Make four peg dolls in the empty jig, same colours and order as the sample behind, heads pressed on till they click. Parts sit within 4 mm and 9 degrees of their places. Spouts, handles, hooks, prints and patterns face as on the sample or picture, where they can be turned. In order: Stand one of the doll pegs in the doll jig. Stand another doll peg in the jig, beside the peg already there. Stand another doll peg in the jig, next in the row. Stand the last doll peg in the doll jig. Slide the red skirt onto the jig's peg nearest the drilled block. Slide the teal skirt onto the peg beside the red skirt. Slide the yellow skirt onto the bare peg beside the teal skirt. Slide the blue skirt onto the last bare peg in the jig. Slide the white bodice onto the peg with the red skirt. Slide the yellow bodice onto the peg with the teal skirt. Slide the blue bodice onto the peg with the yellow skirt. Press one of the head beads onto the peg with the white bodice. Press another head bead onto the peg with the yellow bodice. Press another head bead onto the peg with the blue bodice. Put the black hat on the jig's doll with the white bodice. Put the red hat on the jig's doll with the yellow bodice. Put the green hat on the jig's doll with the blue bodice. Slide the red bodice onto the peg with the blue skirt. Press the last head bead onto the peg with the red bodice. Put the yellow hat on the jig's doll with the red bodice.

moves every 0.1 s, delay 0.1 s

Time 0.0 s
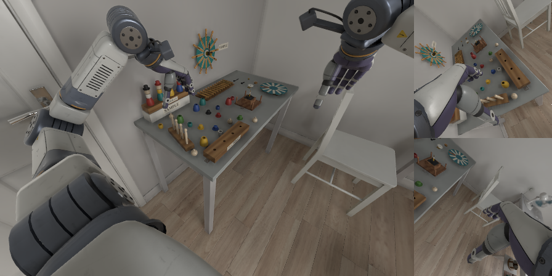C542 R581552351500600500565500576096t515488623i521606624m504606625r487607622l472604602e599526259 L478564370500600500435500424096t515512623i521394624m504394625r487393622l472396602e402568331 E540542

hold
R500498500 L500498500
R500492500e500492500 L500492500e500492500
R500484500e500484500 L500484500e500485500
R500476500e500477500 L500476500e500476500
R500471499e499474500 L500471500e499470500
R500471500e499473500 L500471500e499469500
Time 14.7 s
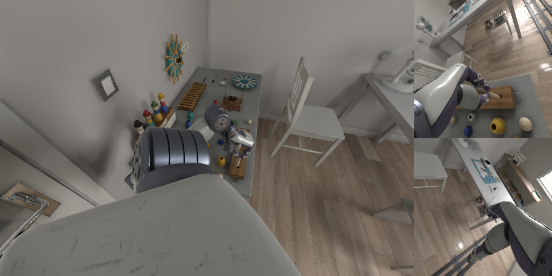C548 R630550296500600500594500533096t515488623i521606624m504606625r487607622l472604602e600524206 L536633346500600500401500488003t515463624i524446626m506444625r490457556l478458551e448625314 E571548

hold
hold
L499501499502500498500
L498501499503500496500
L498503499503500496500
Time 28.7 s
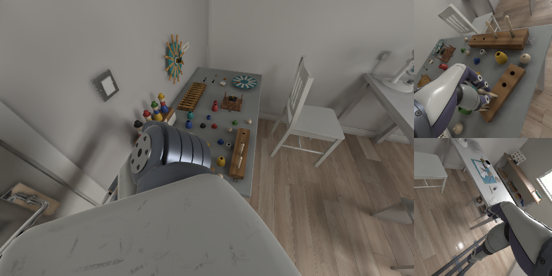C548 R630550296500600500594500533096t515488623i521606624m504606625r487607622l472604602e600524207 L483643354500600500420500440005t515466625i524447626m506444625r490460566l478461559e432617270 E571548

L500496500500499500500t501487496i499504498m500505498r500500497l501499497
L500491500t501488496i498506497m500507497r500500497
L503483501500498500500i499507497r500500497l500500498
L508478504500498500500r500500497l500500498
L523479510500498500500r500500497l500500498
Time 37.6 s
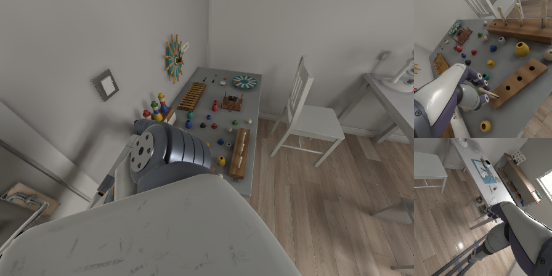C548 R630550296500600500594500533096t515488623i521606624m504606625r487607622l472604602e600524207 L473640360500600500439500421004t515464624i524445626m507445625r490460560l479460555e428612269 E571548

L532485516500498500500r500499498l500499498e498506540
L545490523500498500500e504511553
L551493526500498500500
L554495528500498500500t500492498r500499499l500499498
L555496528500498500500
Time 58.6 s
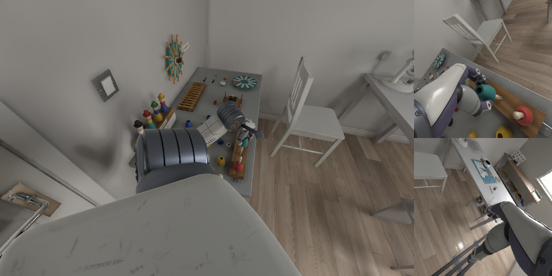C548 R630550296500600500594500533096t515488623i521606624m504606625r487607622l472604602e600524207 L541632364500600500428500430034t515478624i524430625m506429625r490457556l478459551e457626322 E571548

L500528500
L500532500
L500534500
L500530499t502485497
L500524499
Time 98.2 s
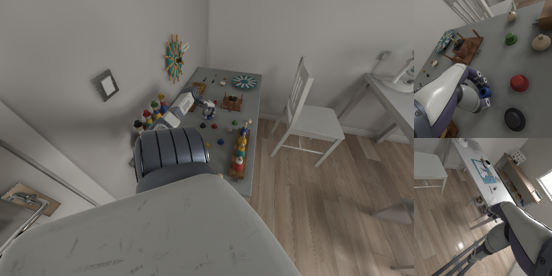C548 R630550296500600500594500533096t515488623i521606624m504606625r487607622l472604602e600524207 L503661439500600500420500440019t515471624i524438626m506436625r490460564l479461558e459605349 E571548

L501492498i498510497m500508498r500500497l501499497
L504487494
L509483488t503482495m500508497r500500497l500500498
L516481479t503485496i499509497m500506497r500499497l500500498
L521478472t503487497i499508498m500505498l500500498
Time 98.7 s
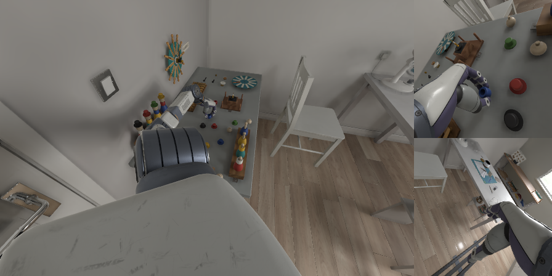C548 R630550296500600500594500533096t515488623i521606624m504606625r487607622l472604602e600524206 L505657436500600500420500440019t514471624i524438626m506436625r490460561l479460554e457605347 E571548

L527477465r500499497l500499498
L530476460t502485496i498509497m500506498
L532476458t502484495r500499498l500499499
L533477456t502482494i498511496m500507497l500499499
L533478456r500499499l500499499
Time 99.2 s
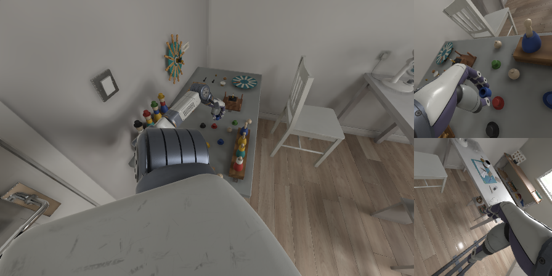C548 R630550296500600500594500533096t515488623i521606624m504606625r487607622l472604602e600524207 L519645418499600501420500440019t515471624i524438626m506436625r490459557l478459552e450609340 E571548

L534479455r500499499
L534478456r500498499
L534479456
L533480456
L532482458
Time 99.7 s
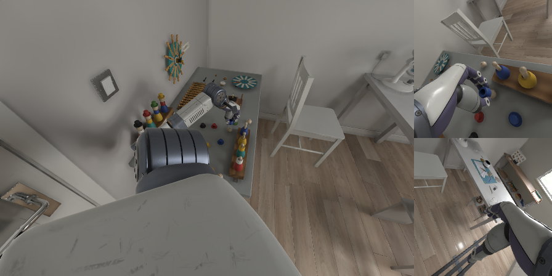C548 R630550296500600500594500533096t515488623i521606624m504606625r487607622l472604602e600524207 L535635397499600501420500440018t515471624i524438626m506436625r490457556l478459551e451611338 E571548

L527486464
L522490471499500500500
L516496479
L510499486
L505501494
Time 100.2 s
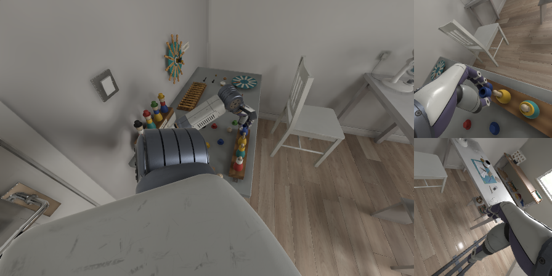C548 R630550296500600500594500533096t515488623i521606624m504606625r487607622l472604602e600524207 L545630383499600500420500440018t515471624i524438626m506436625r490457556l478459551e455612340 E571548

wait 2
L500500500
hold
L500502499
L500505499
L499509499
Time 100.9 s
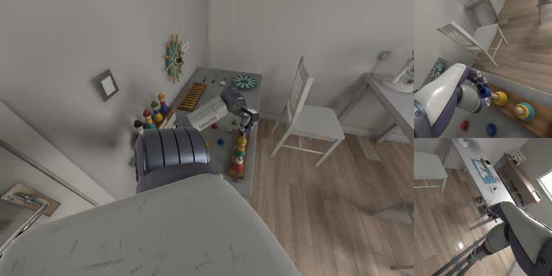C548 R630550296500600500594500533096t515488623i521606624m504606625r487607622l472604602e600524207 L546630381499600500420500440018t515471624i524438626m506436625r490457556l478459551e456613340 E571548

L499512499
L500515500
L500519500
L500520500
L500519500
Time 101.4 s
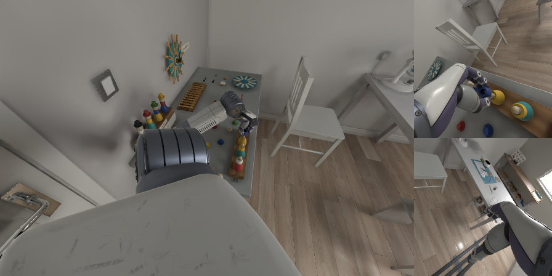C548 R630550296500600500594500533096t515488623i521606624m504606625r487607622l472604602e600524207 L546636381499600500420499440018t515471624i524438626m506436625r490457556l478459551e455615337 E571548

L500514500
L500509500
L500505500
hold
hold
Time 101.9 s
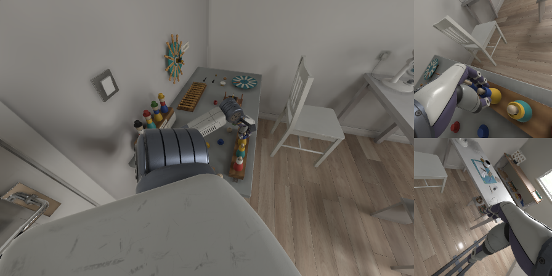C548 R630550296500600500594500533096t515488623i521606624m504606625r487607622l472604602e600524207 L546642381499600500420499440018t515471624i524439626m506436625r490457556l478459551e454616335 E571548

hold
L500499500t502491498i499505499m500504499
L500497500t500501500i500501500m500501500
L500492500499499499500t500502500i500498500m500498500
L500487500t500504500i500496500m500496500
L499478499497498498500t500509500i500487500m500489500r500501502l500501501
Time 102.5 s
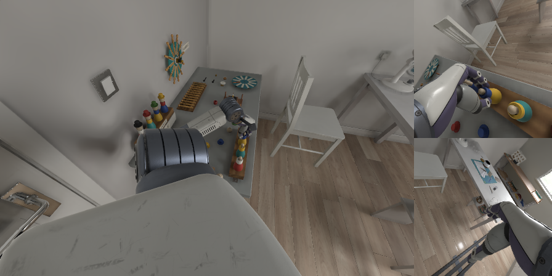C548 R630550296500600500594500533096t515488623i521606624m504606625r487607622l472604602e600524206 L546641381500600499420500440023t515474625i524437626m506435625r490457556l478459551e454616335 E571548

L496470496496498497500t500511500i499485499m500487500r500504504l501502505
L488468484496498496500t500507500i499490499m500492500r500501505l500501504
L478475470496498496500r500501503l500501503
L469487458495497496500i500501500r499499504l501501504
L466499453495497497500i500501500l501501504
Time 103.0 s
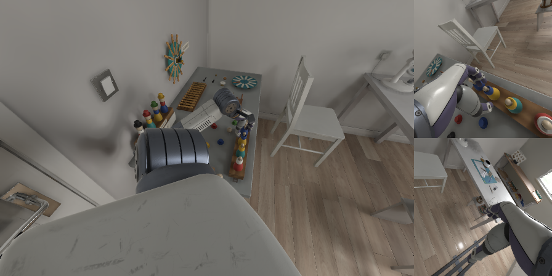C548 R630550296500600500594500533096t515488623i521606624m504606625r487607622l472604602e600524206 L541629374506600494422500437045t515483624i524423625m506423625r490459561l478460555e451615334 E571548

L465508452495497497500r500499503l501500504
L466514453495498497500r500500502
L466518454495498496500l500500501
L467522455495498496500r500501501
L470527458495498496500r500501501
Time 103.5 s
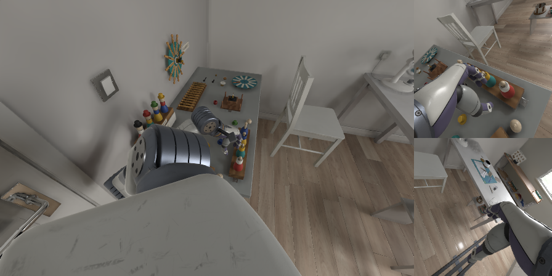C548 R630550296500600500594500533096t515488623i521606624m504606625r487607622l472604602e600524206 L525633351512598487425500434045t515483624i524424625m506423625r490459565l479461560e437619308 E571548

L474531463496497496500e469477437
L480533473496497496500e474475451
L486532482496498497500
L493526492496498497500
L497518497497499498500
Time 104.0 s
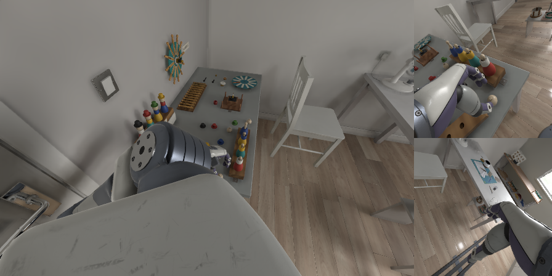C548 R630550296500600500594500533096t515488623i521606624m504606625r487607622l472604602e600524207 L515649337519596480428500430045t515483624i524424625m506423625r490459566l478461560e424611279 E571548

L499509499
hold
L500501500
hold
hold
L500509500t500495500i500505500m500505500
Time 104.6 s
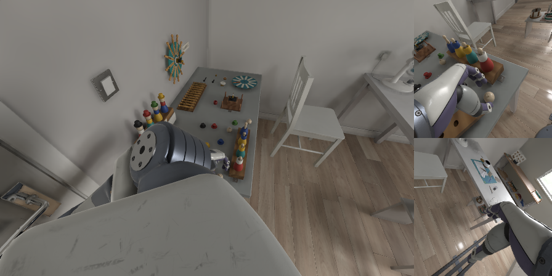C548 R630550296500600500594500533096t515488623i521606624m504606625r487607622l472604602e600524207 L515651337520596479428500430045t515483624i524424625m506423625r490459566l478461560e424611278 E571548

L500518500
L500523500t500495500m500505500
L501519500t500495500i500504500m500505500
L500514500t500496500i500504500m500505500
L500509500t500495500i500504500m500505500
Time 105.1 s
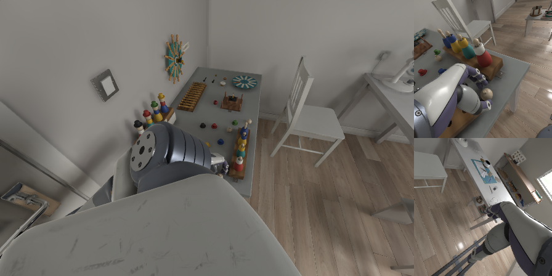C548 R630550296500600500594500533096t515488623i521606624m504606625r487607622l472604602e600524207 L515659337520596479428500430032t515477625i524430625m506430625r490459566l478461560e426612276 E571548

L500505500t500495500i500504500m500505500
Lt500495500i500504500m500505500
Lt500501500i500504500m500500499
Lt500495499i500501500m500503499
Lt501486496i499504498m500506497r500500498l501499498
L500500500t502478494i499507498m500509497r500500497
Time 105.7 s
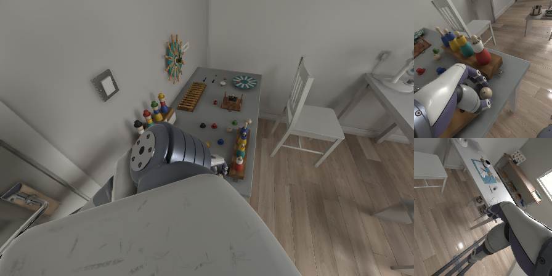C548 R630550296500600500594500533096t515488623i521606624m504606625r487607622l472604602e600524207 L515660337520596479428500430025t515475625i524435626m506434625r490459566l478461560e426612276 E571548

L500497500500501500500t501482495i499507498m500508497l501500497
L500491500500503500500t501485496r500500497l501500497
L501483501500506500500r500500497
L501475501500509500500l500500498
L503466501500510500500r500500497l500500498
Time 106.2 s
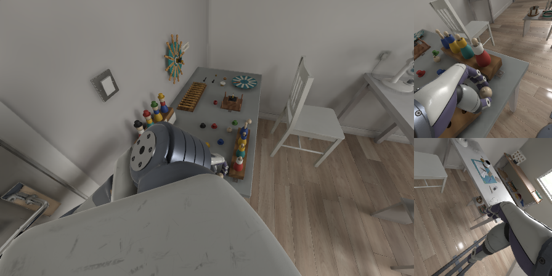C548 R630550296500600500594500533096t515488623i521606624m504606625r487607622l472604602e600524207 L515657337519596478426500433023t515472624i524434625m507434625r490459561l479460556e424611278 E571548

L505458502500510500500
L512451505500510500500r500499497l500499498
L518450509500511500500
L529457514499511499500
L537467517499511500500r500499499l500499498
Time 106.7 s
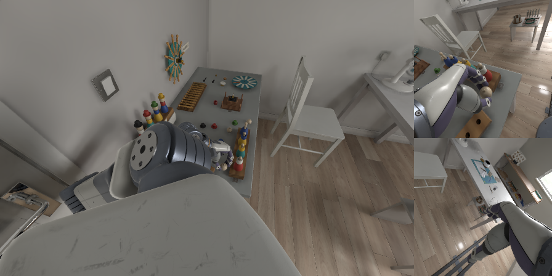C548 R630550296500600500594500533096t515488623i521606624m504606625r487607622l472604602e600524207 L519638338516596476416500446023t515472624i524434625m507434625r490459558l479460553e421606297 E571548

L540480518499510500500
L535490516500510500500
L525498511500508500500r499499499e521502532
L515502507500505499500e514502517
L507503503e507503506
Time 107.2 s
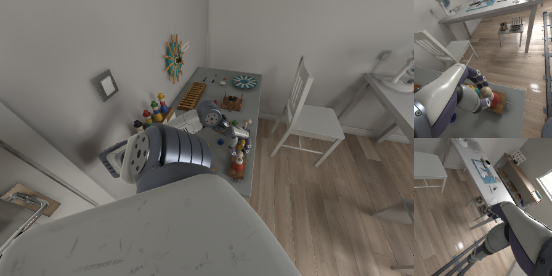C548 R630550296500600500594500533096t515488623i521606624m504606625r487607622l472604602e600524206 L535629346511596473408499461023t515472624i524434625m507434625r490458556l478459551e433607325 E571548

L502502501500501500500e502501502
Le501500500
hold
hold
hold
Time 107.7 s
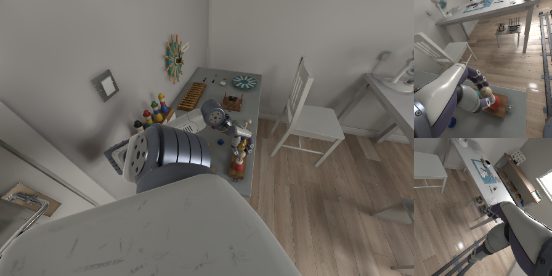C548 R630551296500600500594500533096t515488623i521606624m504606625r487607622l472604602e600524206 L536629346511596472407500463023t515472624i524434625m507434625r490457556l478459551e434608326 E571548

L500504500t501482495i499509498m499509497
L499508500t502472490i498514496m499514495l500500501
L499512500t502470488i498515495m499515494
L499512500t503469488i497516495m499516494
L500512500l501500500
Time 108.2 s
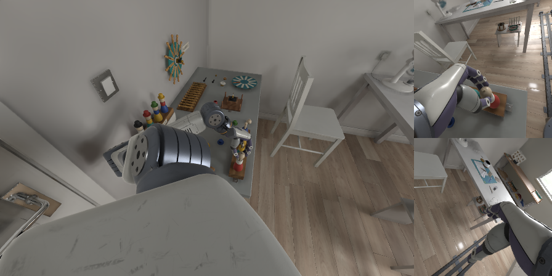C548 R630551296500600500594500533096t515488623i521606624m504606625r487607622l472604602e600524206 L536632346511596472407500463021t515471624i524435625m506435625r489457556l478459551e433608325 E571548

L500512500m500516493
L500513500
L500513500
L499514500t502467486i498517494m499516493
L499516500t502463483i497519493m499518492
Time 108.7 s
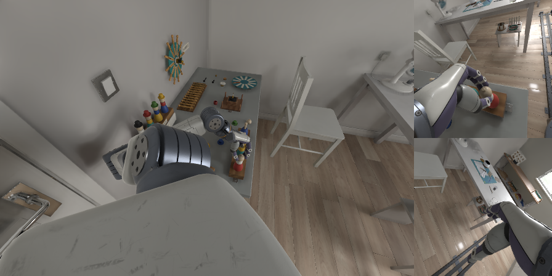C548 R630550296500600500594500533096t515488623i521606624m504606625r487607622l472604602e600524207 L536636347512596473407501463021t516472624i524435625m506436625r489457556l478459551e433609324 E571548

L499516501500500501500t504459480i497520492m499520491
Lt504457479i496521492m499521491
hold
hold
L499507501t501477492i499511497m501510496
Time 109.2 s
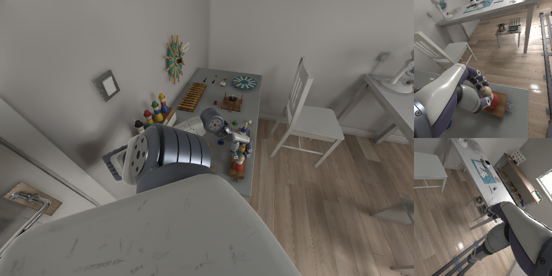C547 R630550296500600500594500533096t515488623i521606624m504606625r487607622l472604602e601524208 L537637347513596474407502463020t517471624i524435625m504437624r489457556l478459551e434610323 E571548

L499499501499499502500t499500500i501500500m502500500
L499493501500497502500t500502500i501498500m501497500
L498487501502494501500t500504500i500496500m500496500
L489481503504490502500t499509499i500490500m500490500r500501502l500501501
L478479507505487503500t498511500i499488500m501488501r501503503l500501504
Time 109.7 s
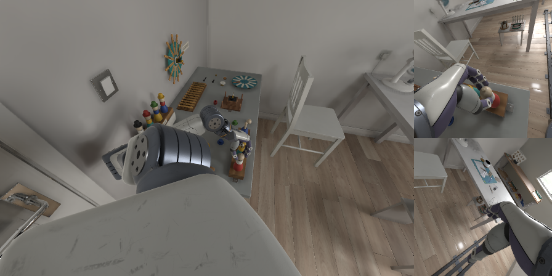C548 R630551295500600500594500533096t515488623i521606624m504606625r487607622l472604602e600524206 L535634346512596475409500459028t517475624i525432625m505433624r489457556l478459551e433609322 E571548

L463486515506485504500t498507500i499493500m501492501r500502506l500501503
L453495522506484504500t499502500i499498500r500501504l501501505
L446505525506484504500r500500503l501501504
L444509525506483504500i500501500r500500502l501501504
L444512525505483505500r500500502l500500502e492508451
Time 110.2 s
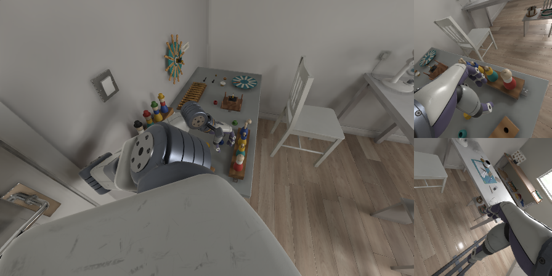C548 R630550296500600500594500533096t515488623i521606624m504606625r487607622l472604602e600524206 L516630355511599487422500437045t516483624i524423625m506423625r490460562l479461557e424606310 E571548

L445513525505484506500r500500502l500500502e498510456
L446515525505484506500r500500502
L445517525505484506500r500500502
L445517525504484506500
L445516525504484506500
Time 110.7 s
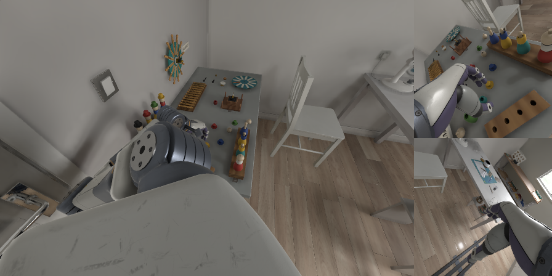C548 R630550296500600500594500533096t515488623i521606624m504606625r487607622l472604602e600524206 L487638369504600497444500417045t515483624i524424625m506423625r490460566l478461560e421607288 E571548

L447516525504484506500
L447517525504483507500
L448518525503484507500
L449518524503484507500
L456517521502484507500
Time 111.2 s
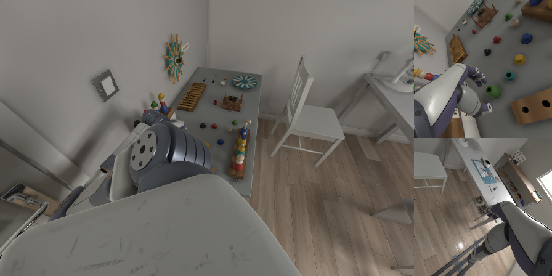C548 R630550296500600500594500533096t515488623i521606624m504606625r487607622l472604602e600524207 L464645380494600502465500406045t516483624i524424625m506423625r490460566l478461560e421607284 E571548

L466515516502484507500
L477512512502487506500
L486510507501491505500
L494506503
L498502501500498501500
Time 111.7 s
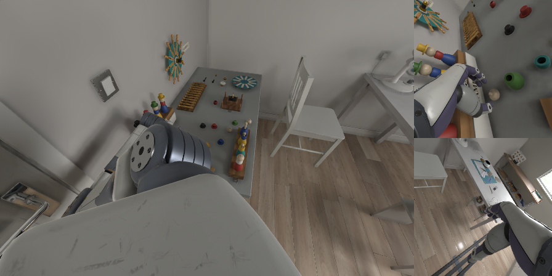C548 R630550296500600500594500533096t515488623i521606624m504606625r487607622l472604602e600524206 L450651386485599502485500401045t516483624i524424625m506423625r490460566l478461560e424611284 E571548

hold
L501500500
hold
L501505500t499495500i500505500m500505500
L501514500
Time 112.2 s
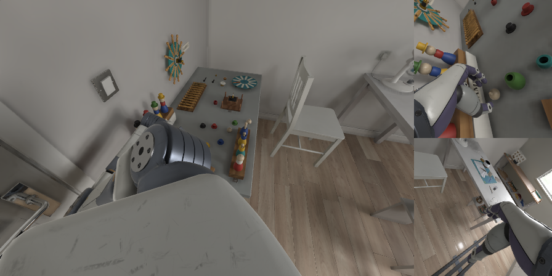C548 R630550296500600500594500533096t515488623i521606624m504606625r487607622l472604602e600524207 L450651386485599502486500401043t515482624i524425625m506424626r490460566l478461560e424612284 E571548

L500521500i500505500m500505500
L500522500t500497500i500505500m500505500
L500517500t500497500i500505500m500505500
L500512500t500497500i500505500m500505500
L500507500t500496500i500505500m500505500
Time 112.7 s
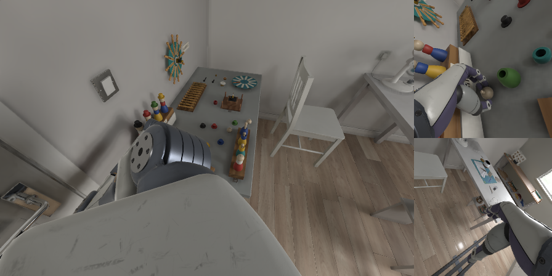C548 R630550296500600500594500533096t515488623i521606624m504606625r487607622l472604602e600524206 L451660386485599502486500401028t515476624i524433625m506433626r490460566l478461560e427614283 E571548

Li500505500m500505500
Lt500501500i499500500m500506500
Lt501493499i499503499m500503498r500500499l501500499
Lt502484496i499506498m500505497r500500497l501500497
Lt502477494i499510497m500508496
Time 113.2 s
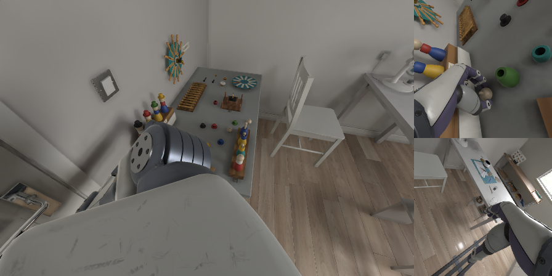C548 R630550296500600500594500533096t515488623i521606624m504606625r487607622l472604602e600524207 L451660386485599502486500401025t515476624i523436625m506436625r490460565l479461559e427614283 E571548

L500498500500501500500t501485496i499506498m500506498r500500497l501500497
L500494500500502500500t501487497i499507498r500500497l501500497
L501487500500504500500
L503479499500506500500r500500497l500500498
L509472498500508500500r500499497l500500498
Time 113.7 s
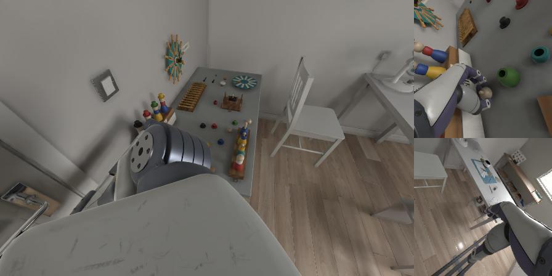C548 R630550296500600500594500533096t515488623i521606624m504606625r487607622l472604602e600524206 L451656386485599503481500402023t515474624i524436625m506436625r490460560l479461555e425612284 E571548

L517466495500509500500
L529464493500510500500r500499498l500499498
L540465490500510500500
L549470488500509500500
L555476486500509500500t502486496m500507497r500499499l500499499
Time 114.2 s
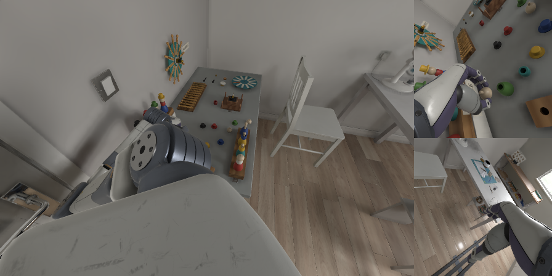C548 R630550296500600500594500533096t515488623i521606624m504606625r487607622l472604602e600524207 L463642383485599505468500405023t515474624i524436625m506436625r490459557l479460552e421608287 E571548

L557481486500509500500
L558485486500510500500t502483496i499509498l500499499
L559488485500509500500t501482495i499509497m499508497r499499499
L559490485499509499500t501480495i498510497m499509497
L559491485499509499500t501481494r499499499
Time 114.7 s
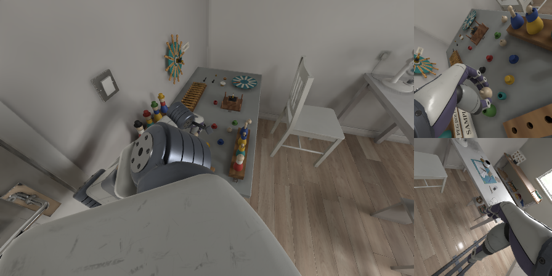C548 R630550296500600500594500533096t515488623i521606624m504606625r487607622l472604602e600524207 L490634376486599508454500411023t515474624i524436625m506436625r490458556l478459551e425611298 E571548

L559491486499510500500
L559492485500510500500r500499500
L559492485500509500500e530505546
L559493485500509500500
L559494486500509500500
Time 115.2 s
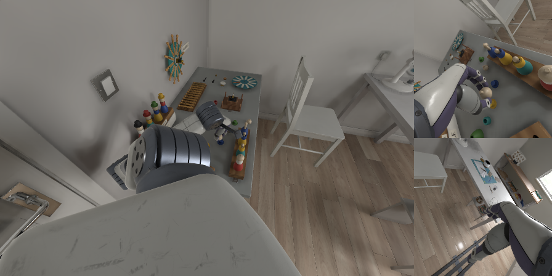C548 R630550296500600500594500533096t515488623i521606624m504606625r487607622l472604602e600524207 L518630369487599509441500419023t515473624i523436625m506436625r490457556l478458551e436615317 E571548

L553496487500510499500
L545498489500509499500
L533500491500508499500
L522502494499506500500
L512503496499504500500
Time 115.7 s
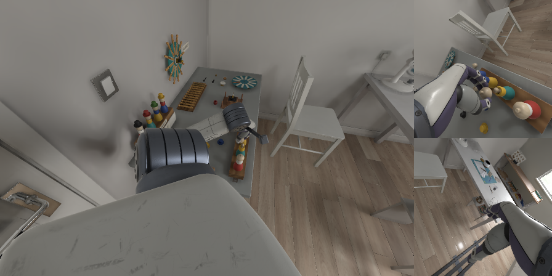C548 R630550296500600500594500533096t515488623i521606624m504606625r487607622l472604602e600524207 L539629364489599512430500428023t515473624i523436625m506436625r490457556l478458551e452616334 E571548

hold
L501501500500501499500
L500500500
hold
L500500500t501477493i498513496m500511495
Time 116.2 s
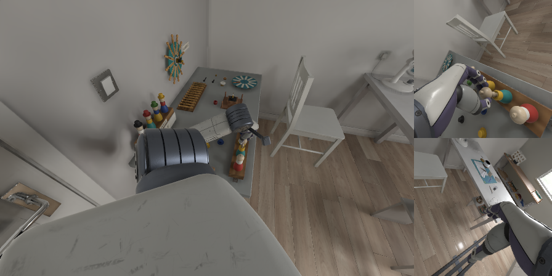C548 R630550296500600500594500533096t515488623i521606624m504606625r487607622l472604602e600524207 L542629363489599511428500430023t515473624i523436625m506436625r490457556l478458551e454616335 E571548

L500504500t503464484i498519492m500517491
L501507499t504460481i497521491m499519490
L501511499t505459480i497523491m499521490
L501512499t505459481
L500513500
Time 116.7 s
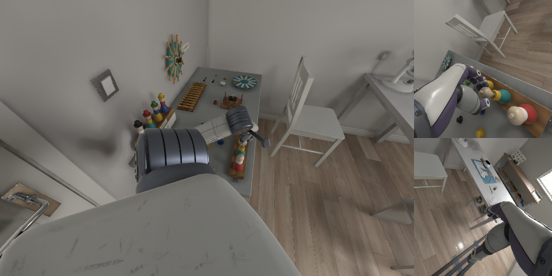C548 R630550296500600500594500533096t515488623i521606624m504606625r487607622l472604602e600524207 L542632363489599511428500430020t515472623i525437625m505436625r490457556l478458551e454617334 E571548

L500512500
L500512500
L499513500
L499514499t507459480i494520492
L499517500
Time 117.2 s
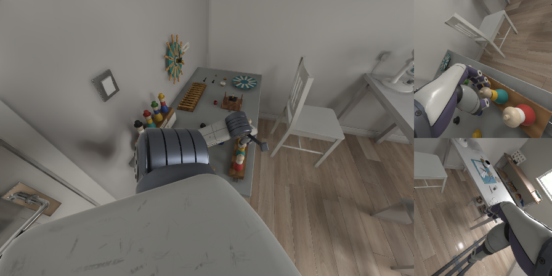C548 R630550296500600500594500533096t515488623i521606624m504606625r487607622l472604602e600524207 L542636364490599512428501430020t512473624i527439625m507436625r490457556l478458551e452618332 E571548

hold
hold
L499515501
hold
hold
L499507501t504478493i497509497m499511496
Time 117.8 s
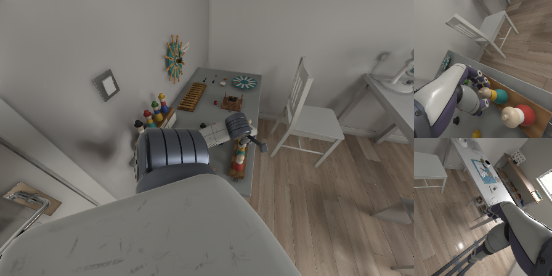C547 R630550296500600500594500533096t515488623i521606624m504606625r487607622l472604602e600524208 L542637364491599513428502430020t511473623i526440625m507436625r490457556l478458551e452618332 E571548

L499499501t500501500i500501500m500501500
L499493501t500502500i500498500m500498500
L499488502499501500500t500503500i500496500m500496500
L498480508498502499500t501507500i501488500m500490500r500501502l500501501
L496476517498503498500t503510500i501484500m500487500r500500504l501503503
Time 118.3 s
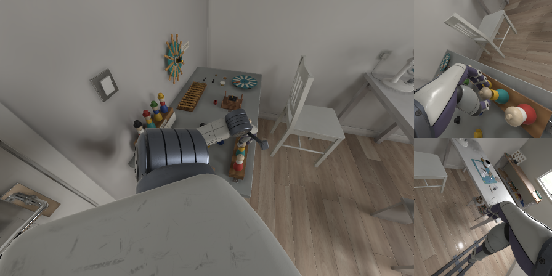C548 R630550296500600500594500533096t515488623i521606624m504606625r487607622l472604602e600524206 L541634363490599511428500431027t511476623i526436625m507433625r490457556l478458551e452617332 E571548

L494482534498503497500t503506500i498489500m500492500r500501504l501502505
L492494549497503497500t502502501i497496500r500503504l500501503
L490506557497502498500t501499501m500501500r500502504l500500502
L489512559497503498500r500501505l500499503
L489517557498503498500t501499500
